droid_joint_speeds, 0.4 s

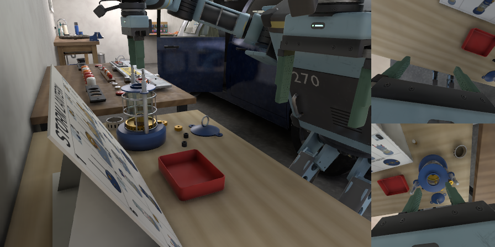R joints 142 38 -100 81 -73 97 46, 575 -251 243, -1 -1 -100, -6 -100 1, 60. L joints 130 49 -78 107 -77 106 -119, 476 242 238, 0 0 -100, 0 -100 0, 110. Torso joints 371. Base. Camera 810 469 349, -44 -82 -36, -88 48 0

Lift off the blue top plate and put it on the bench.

[-0.20, 0.07, -0.05, 0.16, -0.14, -0.22, 0.07, 0.46, 0.00, 0.00, 0.00, 0.00, 0.00, 0.00, 0.00, 0.00, 0.000, 0.000, 0.000, 0.000]
